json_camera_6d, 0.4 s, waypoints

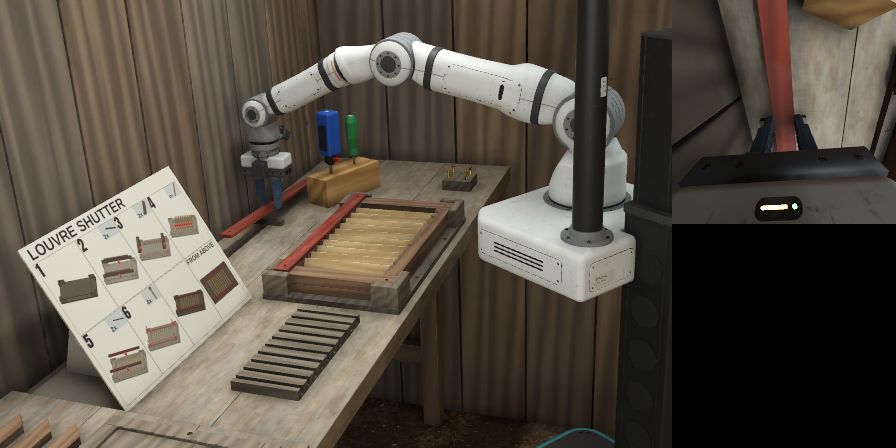R -155 -50 2148, 7 93 36, 92 8 -38, 29. Base. Camera 769, -7 -93 -36
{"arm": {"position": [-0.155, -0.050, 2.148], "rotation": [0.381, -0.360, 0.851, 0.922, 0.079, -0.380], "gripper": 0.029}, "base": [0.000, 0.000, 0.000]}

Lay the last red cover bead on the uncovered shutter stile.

{"arm": {"position": [-0.164, -0.093, 2.011], "rotation": [0.372, -0.383, 0.845, 0.924, 0.071, -0.375], "gripper": 0.019}, "base": [0.000, 0.000, -0.001]}
